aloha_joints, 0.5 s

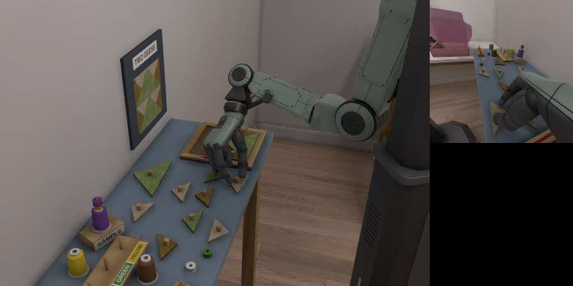R joints -39 4 92 43 -106 -57, 241 317 882, -40 -21 -89, -41 91 -3, 10, tips 19 36 149, 21 77 151, 8 53 89, -13 49 80. Torso joints 772. Base. Camera -757 566 1603, 84 -16 -52, -19 -98 -1
[-0.682, 0.073, 1.602, 0.746, -1.843, -0.996, 0.08, 0.019, 0.036, 0.149, 0.021, 0.077, 0.151, 0.008, 0.053, 0.089, -0.013, 0.049, 0.080, 0.772, 0.000, 0.000, 0.000]

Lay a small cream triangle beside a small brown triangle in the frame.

[-0.682, 0.072, 1.595, 0.744, -1.835, -1.003, 0.02, 0.019, 0.042, 0.149, 0.021, 0.072, 0.151, 0.008, 0.053, 0.090, -0.013, 0.049, 0.079, 0.772, 0.000, 0.000, 0.000]
